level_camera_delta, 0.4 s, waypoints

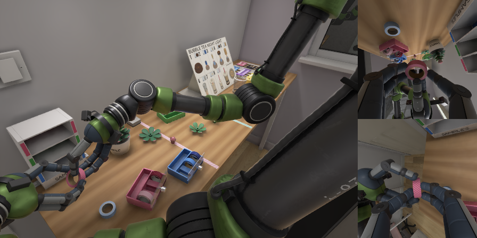R -224 387 318, -49 75 -44, 34 63 70, 11, tips 0 -15 144, 12 14 146, -12 14 146. L -242 397 300, 46 49 74, -69 -33 64, 38, tips 0 27 145, 12 -28 146, -12 -28 146. Base. Camera 1354, 2 58 82, 100 -4 0

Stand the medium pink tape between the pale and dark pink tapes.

R501498501500500500489t500510496i500491497m500491497 L498499497500500500503t500502500i500498500m500498500 B500500500
